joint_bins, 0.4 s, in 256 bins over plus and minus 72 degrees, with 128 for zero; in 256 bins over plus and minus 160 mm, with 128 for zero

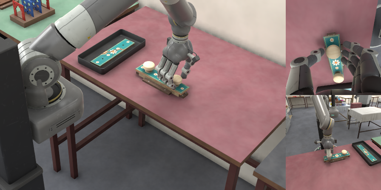R joints 25 51 27 93 -44 50 -167, 647 -55 869, 0 0 -100, -99 17 0, 55, tips 0 -41 176, 30 38 178, 0 38 178, -30 38 178. Torso joints 810. Base. Camera -556 -960 1988, 58 52 -63, 69 -73 3

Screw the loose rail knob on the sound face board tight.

128 128 128 128 128 128 127 71 128 132 128 128 124 128 128 121 128 128 124 128 128 128 128 128
